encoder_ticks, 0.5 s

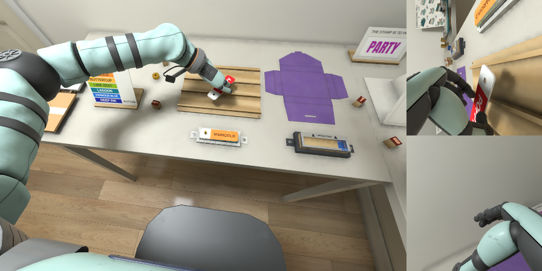R joints 87 85 -38 143 -156 93 -60, 488 -147 352, 58 70 -42, 78 -62 3, 81, tips 13 -10 103, 18 89 104, 3 90 105. L joints 83 48 -72 89 129 -48 -83, 564 10 47, 47 -34 -82, 56 83 -2, 16, tips 14 -19 90, 15 -58 92, 5 -37 58. Torso joints 166. Base. Camera 183 11 459, 44 9 -90, 13 -99 -3
3038,3011,1621,3679,275,3101,1369,81,13,-10,103,18,89,104,3,90,105,2993,2600,1227,3062,3521,1498,1101,16,14,-19,90,15,-58,92,5,-37,58,166,0,0,2048

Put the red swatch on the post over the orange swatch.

3041,3012,1622,3678,277,3103,1368,81,13,-10,103,18,89,104,3,90,105,2967,2577,1260,3116,3748,1164,889,14,14,-20,90,14,-55,91,5,-37,59,165,0,0,2048
